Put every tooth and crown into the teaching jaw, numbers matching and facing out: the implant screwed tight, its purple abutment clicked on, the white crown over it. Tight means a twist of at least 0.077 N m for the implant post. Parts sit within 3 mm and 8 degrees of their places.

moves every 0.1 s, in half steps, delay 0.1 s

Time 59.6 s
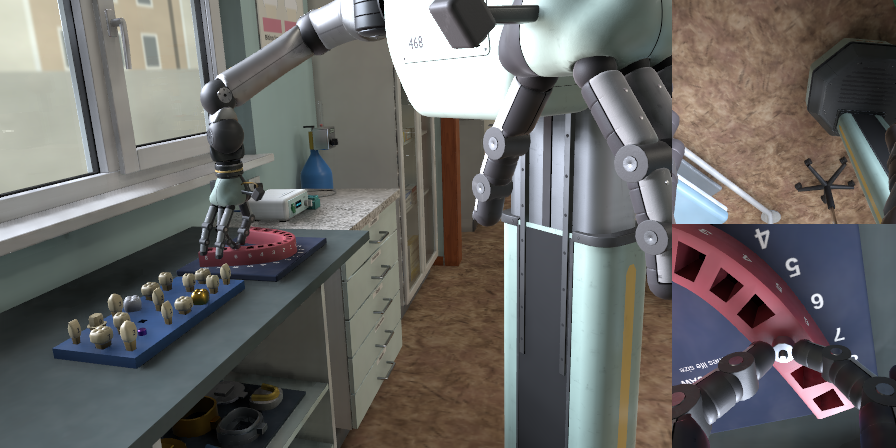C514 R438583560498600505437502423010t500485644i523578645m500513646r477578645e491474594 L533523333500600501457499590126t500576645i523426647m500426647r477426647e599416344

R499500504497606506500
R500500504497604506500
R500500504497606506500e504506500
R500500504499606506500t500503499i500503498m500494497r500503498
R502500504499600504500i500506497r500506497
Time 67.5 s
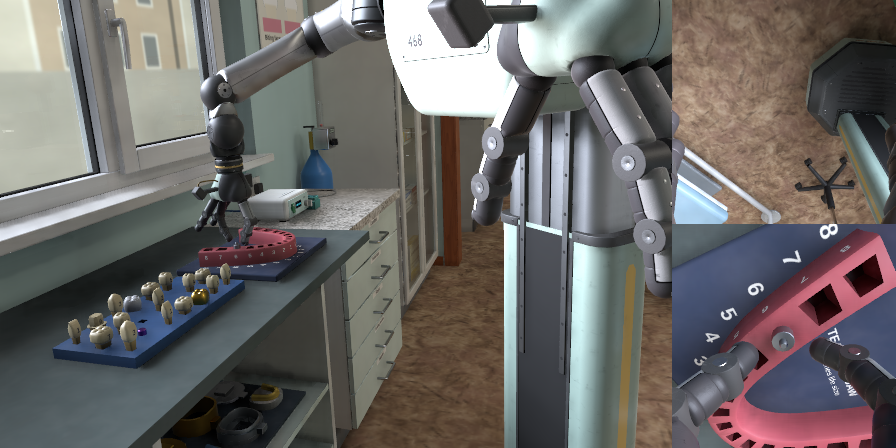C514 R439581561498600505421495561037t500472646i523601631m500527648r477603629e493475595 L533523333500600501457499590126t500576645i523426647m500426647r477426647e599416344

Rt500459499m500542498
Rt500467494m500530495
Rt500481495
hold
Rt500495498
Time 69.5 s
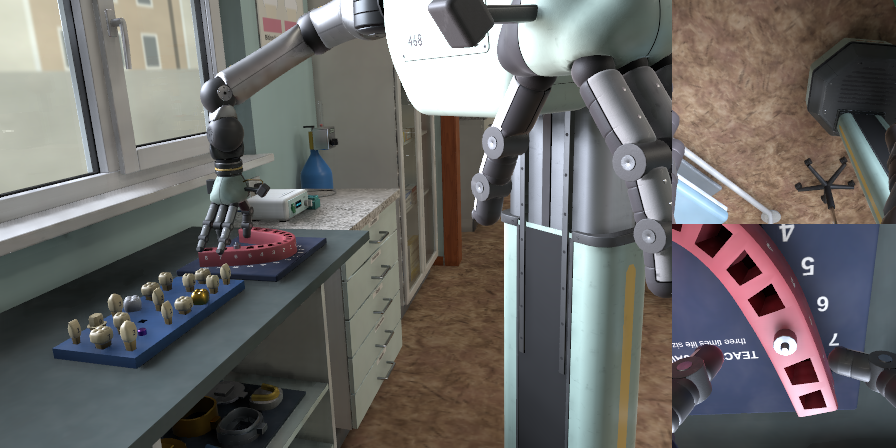C514 R438582561498600505472504404061t500453644i523600631m500532633r477602629e492473595 L533523333500600501457499590126t500576645i523426647m500426647r477426647e599416344

R500500500501406496500t500509489m500490499e502502500
R502500502503406496500t500509488m500495500
R500500502503406496500t500510492m500495500
R500502500503410496500t500509496
R502502500504428498500t500507499
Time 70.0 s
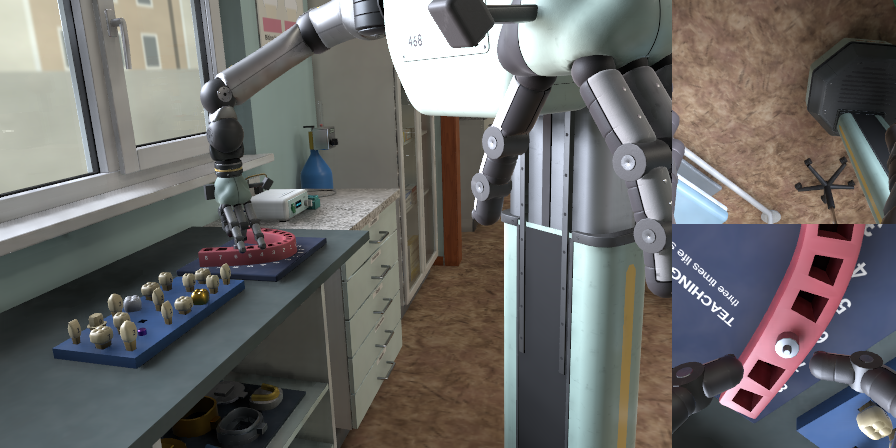C514 R438583561498600505557505418035t500469629i523600631m500522631r477602629e491473595 L533523333500600501457499590126t500576645i523426647m500426647r477426647e599416344

R502500500502446498500t500506500
R502498500500470498500t500507500
Rt500503499i500502498m500497498r500499501
Rt500500499m500500499r500500499
Rt500502500m500501500r500500499
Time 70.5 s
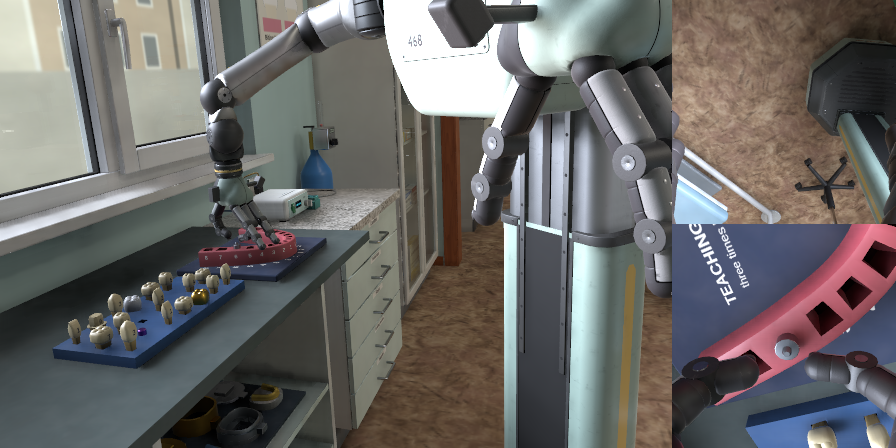C514 R438583561498600505581505442025t500477629i523600632m500519630r477602630e491473594 L533523333500600501457499590126t500576645i523426647m500426647r477426647e599416344

Rt500501500m500498500r500500501
R502504502t500502501i500503497m500501501r500501500
R502508502i500504496
R502510500t500501500
R502510500i500503498
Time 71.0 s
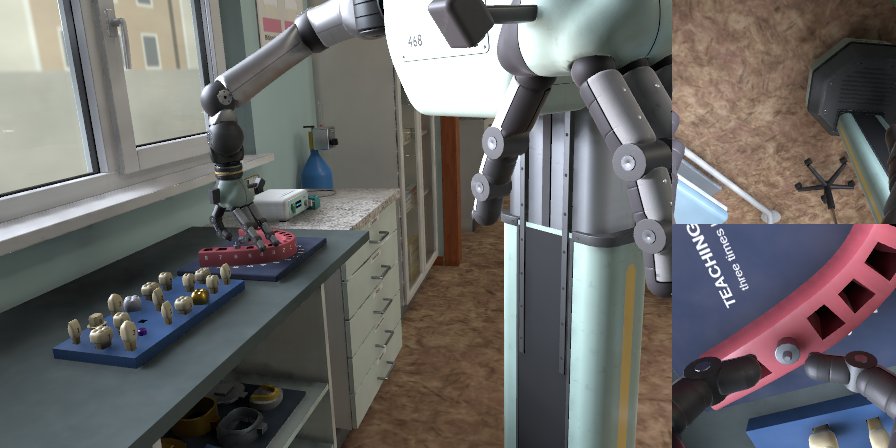C514 R438585561498600505581505441024t500478629i523599632m500520630r477603629e490473594 L533523333500600501457499590126t500576645i523426647m500426647r477426647e599416344

R502510500
R502510500i500503497
R502510500
R502508500
R502504500
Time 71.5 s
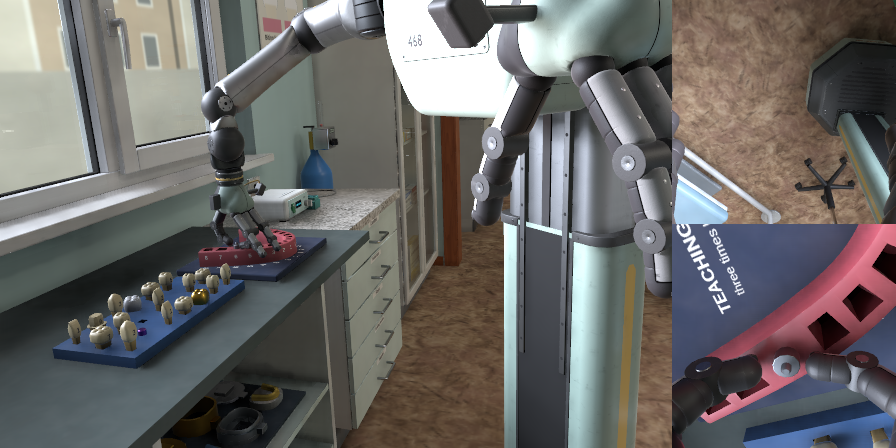C514 R438588561498600505581505441024t500478629i523602629m500520631r477603629e489473593 L533523333500600501457499590126t500576645i523426647m500426647r477426647e599416344

hold
R502498500
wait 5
Rt500503500m500497500
Rt500505500m500495500
R502498502
Rt500504500m500495500
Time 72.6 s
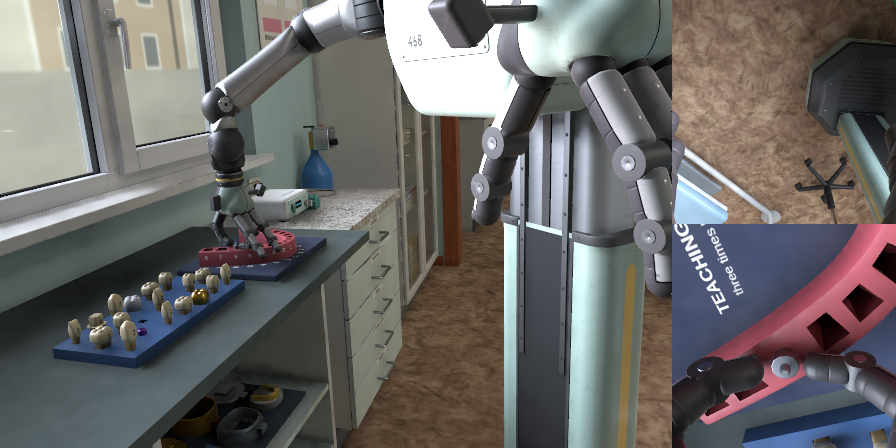C514 R438588561498600505581505441020t500480629i523603629m500518630r477603629e488473593 L533523333500600501457499590126t500576645i523426647m500426647r477426647e599416344

Rt500503500m500498500
Rt500503500m500501500
R500498500t500503500m500501500
Rt500504500
Rt500499499m500499499
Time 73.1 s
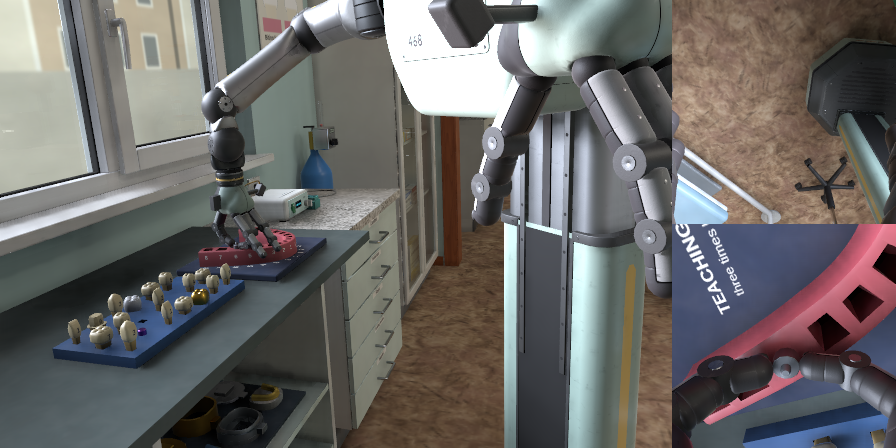C514 R438588561498600505581505441014t500485629i523603629m500517631r477603629e488473593 L533523333500600501457499590126t500576645i523426647m500426647r477426647e599416344

Rt500505496i500497503m500488494r500498501
Rt500511492i500494505m500479487r500496504
Rt500516489i500494505m500474481r500494505
R500498502500508502500t500515490i500494505m500475482r500494505
R500498500500522502500t500515490i500494505m500474482r500494505
R502498500500540502500t500515490i500493505r500494505
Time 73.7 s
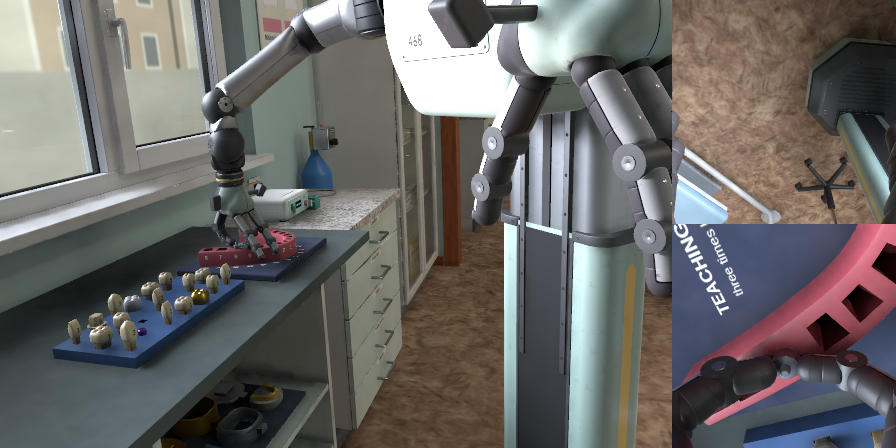C514 R438588561498600505580505440010t500487628i523597634m500515630r477597634e488473593 L533523333500600501457499590126t500576645i523426647m500426647r477426647e599416344

R500498500499560504500i500493505r500493505
R500498500497570504500r500495503
R500498500497572504500i500495503r500497502
R500498500499572504500r500497502
R502498500499574504500r500496502
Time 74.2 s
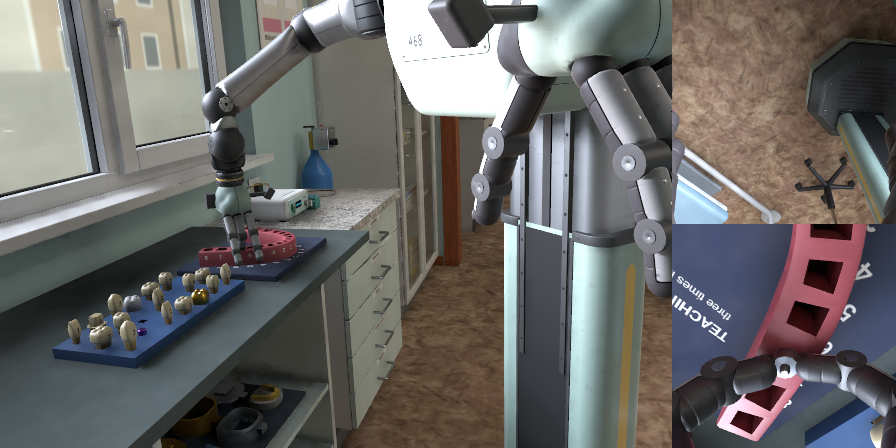C514 R438588561498600505538505408010t500487628i523588640m500514630r477589640e488473593 L533523333500600501457499590126t500576645i523426647m500426647r477426647e599416344

R502500502499574504500i500497502r500497502
R504500501498572502500
R506500499498574502500i500497501r500498501
R506500499499574504500t500516489i500499500r500499500
R506500499499574504500
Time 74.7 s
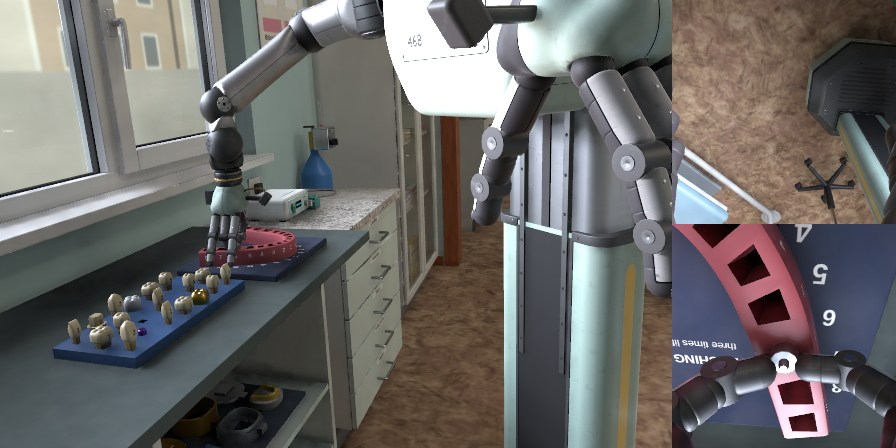C514 R437588561498600506471505404010t500486629i523584643m500514630r477585642e488472593 L533523333500600501457499590126t500576645i523426647m500426647r477426647e599416344

R506500497497572504500i500497501r500499501
R506500497496566502500r500497502e502506498
R505500495498552502500
R503500496500532502500i500497501r500501499
hold
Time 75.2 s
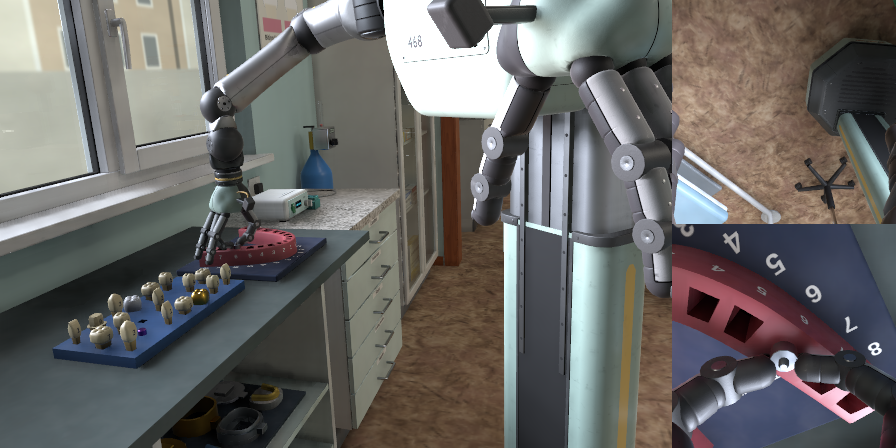C514 R438588562498600505422502437010t500486629i523580644m500514630r477582644e488473593 L533523334500600501457499590126t500576645i523426647m500426647r477426647e599416344

R503502496500504500500r500501499
Rr500498501
hold
R502498500
hold
hold
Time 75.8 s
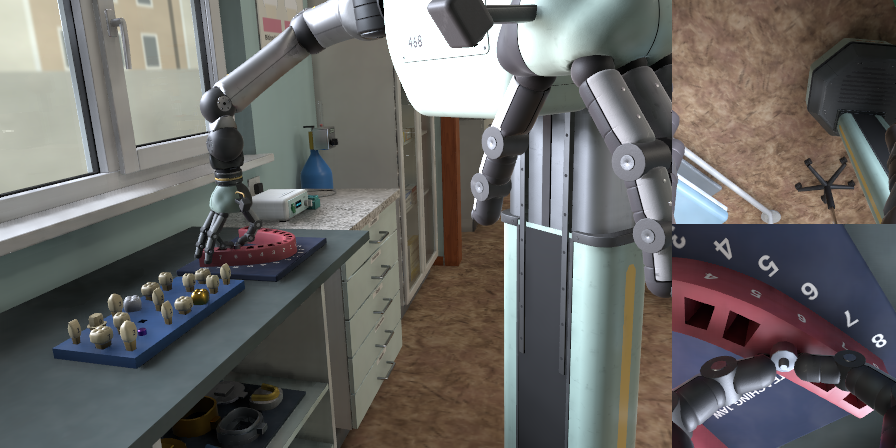C514 R438587562499600505418502443010t500486629i523578645m500514630r477582644e488473593 L533523333500600501457499590126t500576645i523426647m500426647r477426647e599416344

hold
R502498500
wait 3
Rt500512492m500481488r500499500
Rt500504498m500494497r500499500
Rt500499500m500500501r500501500
Rm500501500r500501500
Rt500499500
Rt500498500m500502500
Rt500496500m500504500
Rt500490501i500509495m500508500r500508495
Rt500490500i500514492m500508500r500514491
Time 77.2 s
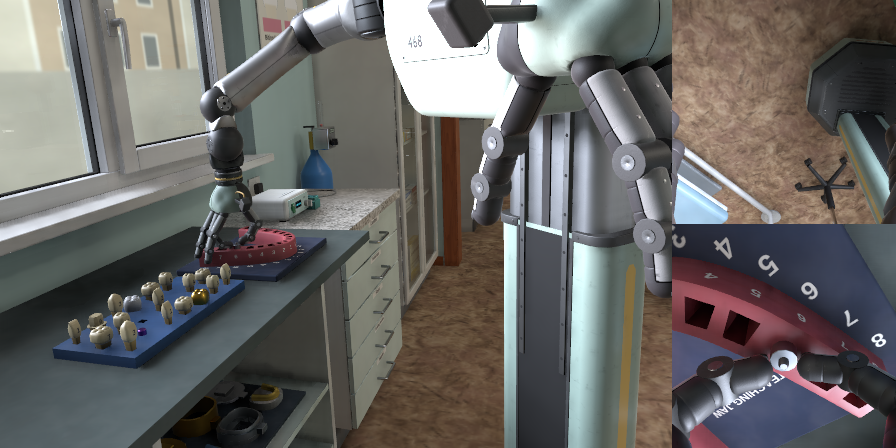C514 R438587562499600505418502443014t500484629i523578645m500516631r477582644e488473593 L533523333500600501457499590126t500576645i523426647m500426647r477426647e599416344

Rt500493500i500518490m500505500r500515490
Rt500497500i500515491r500511492
Ri500510493r500508493
R502496500i500506495r500506495
R502486498
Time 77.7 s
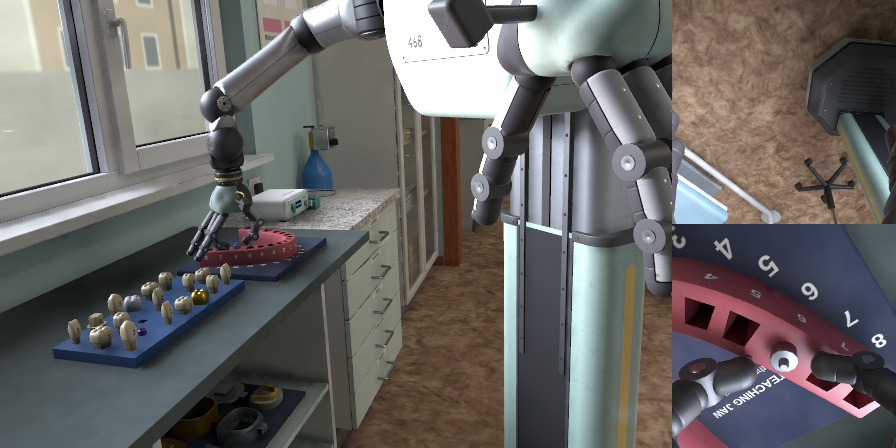C514 R438587562499600505418502443030t500475629i523599633m500523631r477598633e488473593 L533523333500600501457499590126t500576645i523426647m500426647r477426647e599416344

R501476496
R502464498
R504460500
R504468500
R502478500
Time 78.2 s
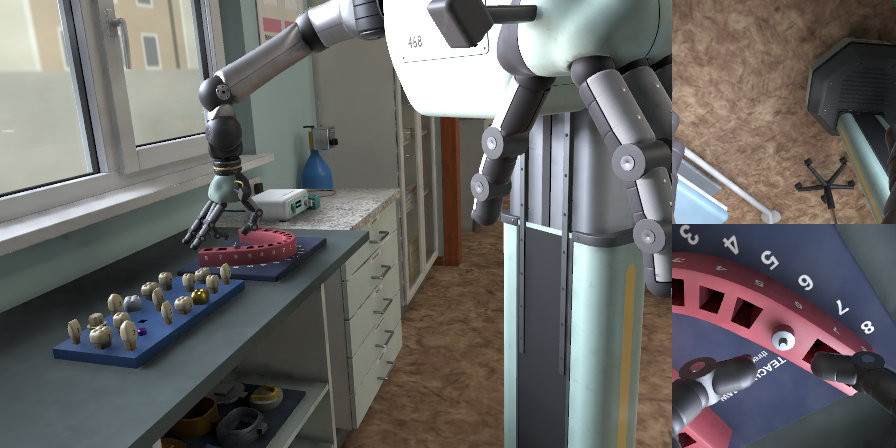C514 R438581561498600505418502443030t500475629i523602630m500523631r477603629e491472595 L533523333500600501457499590126t500576645i523426647m500426647r477426647e599416344

hold
R502496500
hold
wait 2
Rt500494507m500507507
Rt500479515m500523515
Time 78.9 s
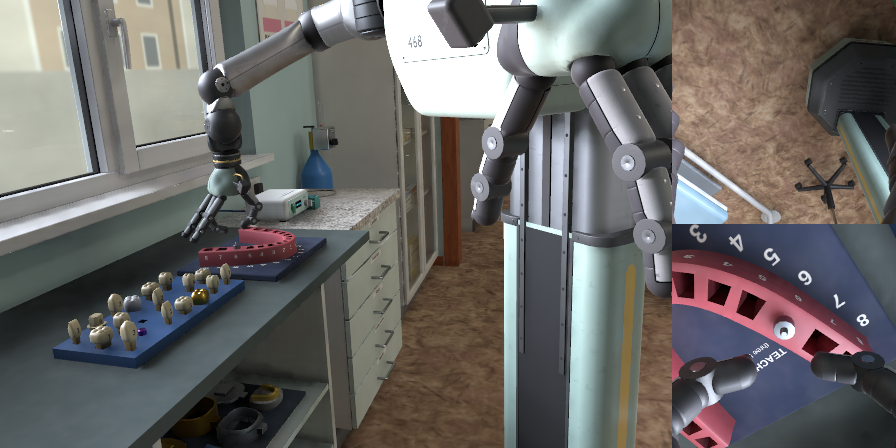C514 R438578561499600505418502443030t500475629i523602630m500523631r477603629e492472595 L533523333500600501457499590126t500576645i523426647m500426647r477426647e599416344

Rt500460516m500535516
Rt500457509m500538509
hold
Rt500483498m500517499
Rm500508499
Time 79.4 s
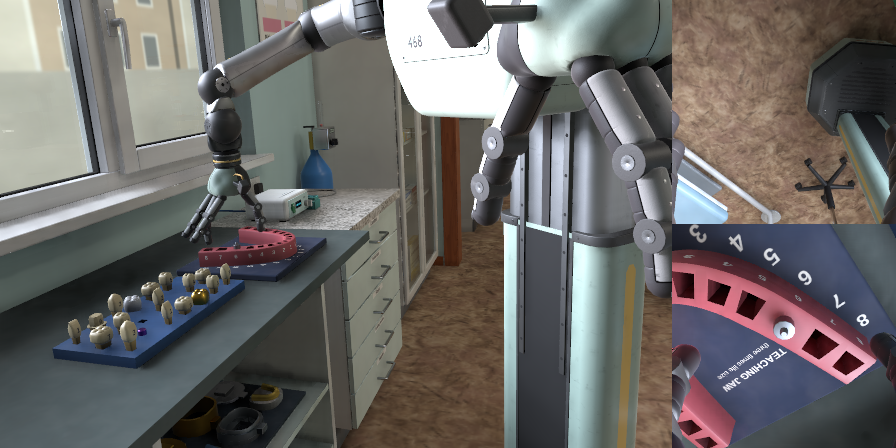C514 R438578561499600505418502443117t500431646i523602630m500566648r477603629e492472595 L533523333500600501457499590126t500576645i523426647m500426647r477426647e599416344

hold
R502498498t500502500m500498500
R499492492500494500500t500506500m500494500
R498488482500488500500t500509500m500491500
R496488464498478500500t500510499m500490499
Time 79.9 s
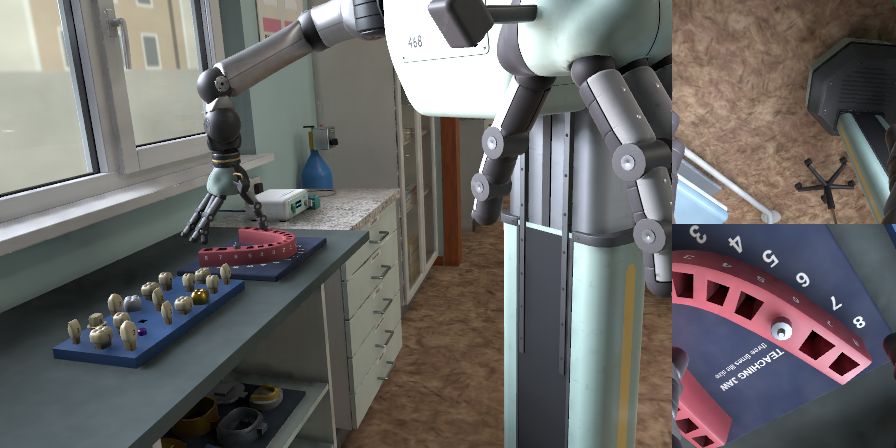C514 R438577560498600505420502440122t500429645i523602630m500569647r477603629e492472595 L533523333500600501457499590126t500576645i523426647m500426647r477426647e599416344

R494490448498466500500t500510499m500490499
R492492436500454500500t500508500m500490500
R490496433500444500500t500507500m500490500
R490496433500440498500t500506500m500489500
R490498439500440498500t500506500m500488500
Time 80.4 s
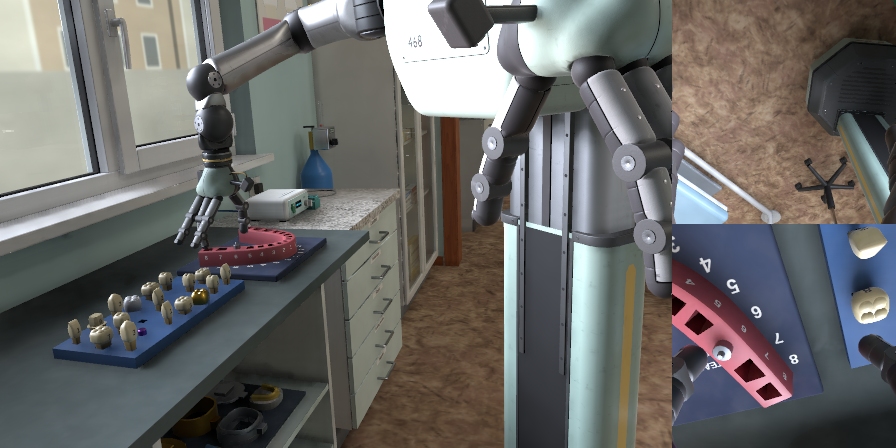C514 R435575545497600503450501414094t500442645i523602630m500553647r477603629e484472591 L533523333500600501457499590126t500576645i523426647m500426647r477426647e599416344

R493498442498440498500t500507500m500488500
R493498442498440498500t500508500m500488500
R491498445500440500500t500509500m500489500
R491498447500440500500t500509500m500489500
R491498447500442498500t500509500m500488500e458498469
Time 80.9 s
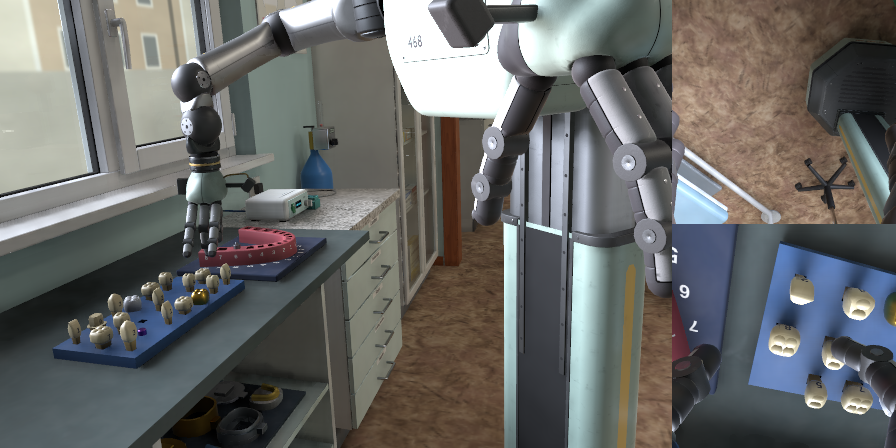C514 R432575529497600501504501400067t500451645i523602630m500536647r477603629e473474584 L533523333500600501457499590126t500576645i523426647m500426647r477426647e599416344

R491500447500442498500t500509500m500495500e457496465
R491498445500440498500t500509500m500495500
R493500444500440498500t500509500m500497500
R491500443500440500500t500510500
R491500441500440500500t500504500
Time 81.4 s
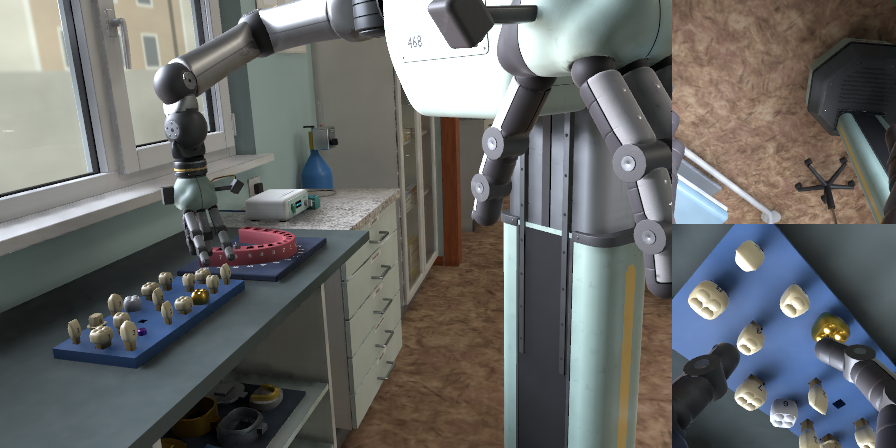C514 R430576514499600500558500418045t500463645i523602630m500527647r477603629e462474575 L533523333500600501457499590126t500576645i523426647m500426647r477426647e599416344

R490500437500442498500t500508498i500499501m500486496r500499501
R490504433502444498500t500502500i500501499m500499500r500500499e454494441
R492506435502450500500t500505500
R491508443500460502500i500501499
R495510462500474500500t500503500
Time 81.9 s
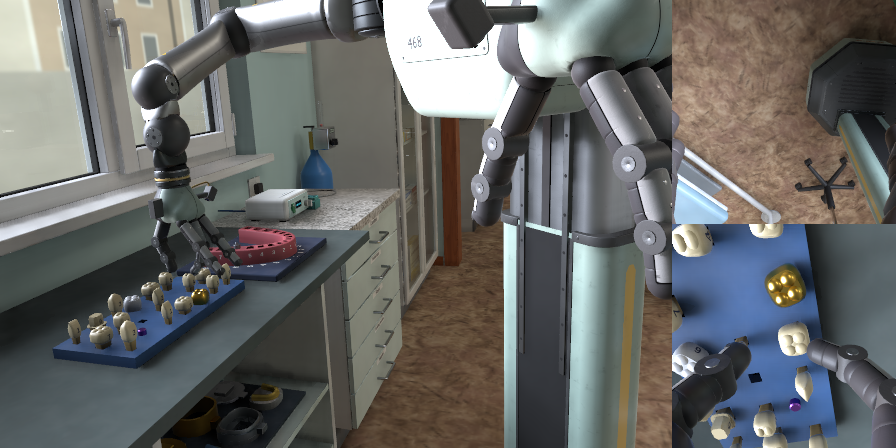C514 R427577496500600500590500457035t500470645i523602630m500523646r477600632e450474560 L533523333500600501457499590126t500576645i523426647m500426647r477426647e600416344

R500510480500486500500r500502498
R501506492500494500500m500501500
R502502500r500502498
hold
Rr500505496
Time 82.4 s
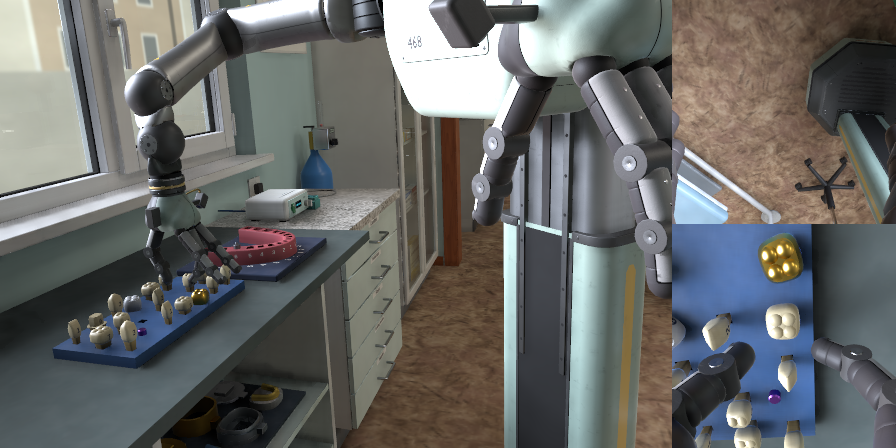C514 R426579492500600500594500466035t500472645i523601630m500525647r477597634e447475554 L533523333500600501457499590126t500576645i523426647m500426647r477426647e600416344

R500500502
R500508502
R500516502
R502526502r500502498
R502532502
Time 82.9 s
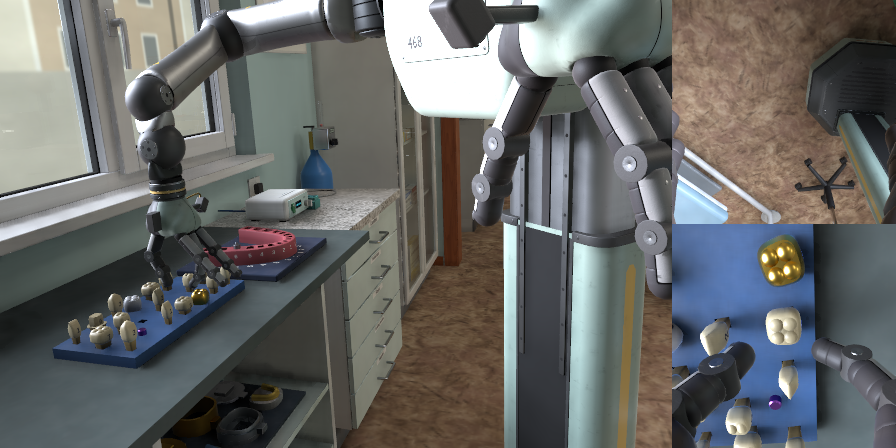C514 R426581492500600500594500466035t500472645i523601630m500525647r477601630e447475554 L533523333500600501457499590126t500576645i523426647m500426647r477426647e600416344

R502534502
R500530500r500502498
R502524502
R500516502r500503497
hold
